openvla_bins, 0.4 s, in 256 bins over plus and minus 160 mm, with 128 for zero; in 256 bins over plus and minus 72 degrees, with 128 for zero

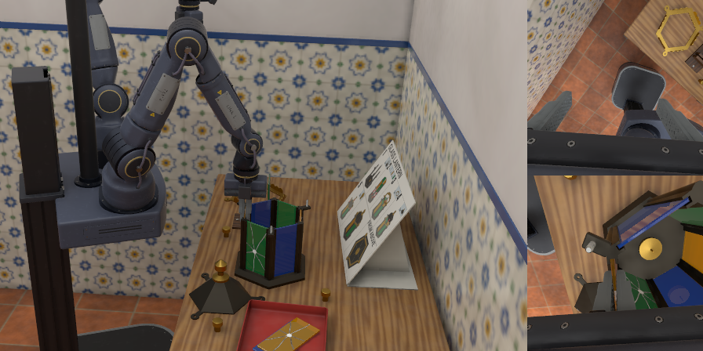R -50 114 1836, -3 91 42, 100 5 -4, 3. L -244 -428 2222, -4 91 42, 51 38 -77, 110. Camera 1040, 4 -90 -43

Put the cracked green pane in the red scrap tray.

128 128 128 128 128 128 52 128 128 128 128 128 128 255
